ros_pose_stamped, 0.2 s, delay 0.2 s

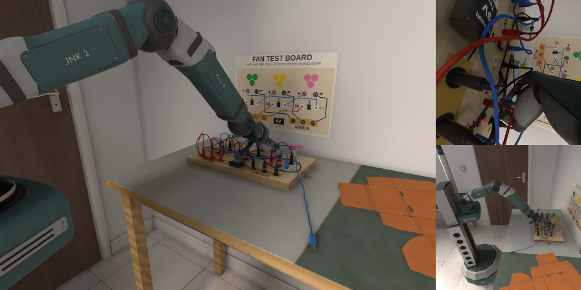R 745 -348 50, 27 -73 -63, 94 35 0, 0, tips 17 36 106, 18 56 108, 7 45 62. Base. Camera -124 -415 364, 90 30 -31, 31 -95 -3
pose: {position: {x: 0.7454, y: -0.3483, z: 0.0500}, orientation: {x: 0.514, y: 0.743, z: -0.244, w: 0.353}}
gripper: {position: 0.0000}
thumb: {thumb_x: 0.0167, thumb_y: 0.0363, thumb_z: 0.1059}
index: {index_x: 0.0184, index_y: 0.0563, index_z: 0.1085}
middle: {middle_x: 0.0067, middle_y: 0.0453, middle_z: 0.0623}
base: {forward: 0.0000, left: 0.0000, turn_left: 0.000}

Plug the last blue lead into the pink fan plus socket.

pose: {position: {x: 0.7442, y: -0.3501, z: 0.0420}, orientation: {x: 0.545, y: 0.747, z: -0.227, w: 0.305}}
thumb: {thumb_x: 0.0193, thumb_y: 0.0493, thumb_z: 0.0987}
index: {index_x: 0.0218, index_y: 0.0426, index_z: 0.0989}
middle: {middle_x: 0.0067, middle_y: 0.0453, middle_z: 0.0622}
base: {forward: 0.0001, left: 0.0000, turn_left: 0.000}
